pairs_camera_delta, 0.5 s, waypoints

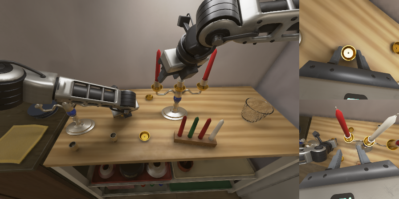R 61 -74 398, -24 26 93, 91 -28 31, 46. L -130 62 611, -25 28 93, 89 -30 33, 44. Base. Head -5 43. Camera 479, 0 -74 -68

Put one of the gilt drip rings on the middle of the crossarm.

R: position x=+0 y=+0 z=+0 | L: position x=-19 y=-54 z=-66 rotation rx=+0.1 ry=-4.2 rz=-3.9 grip=-10 | base forward=+0 left=+0 turn_left=+0.0
